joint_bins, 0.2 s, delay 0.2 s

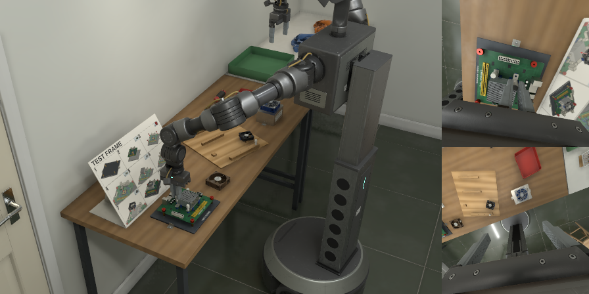R joints 154 12 -121 121 -42 46 -158, 376 -90 489, 0 0 -100, 0 -100 0, 110. L joints 88 83 -121 74 -59 9 1, 326 716 98, -1 -1 -100, 99 14 -1, 11. Torso joints 853. Base. Camera -740 1876 1400, 49 -67 -56, -80 -59 1

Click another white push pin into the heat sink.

128 128 128 127 128 128 128 255 120 127 135 126 128 128 127 14 128 128 128 128
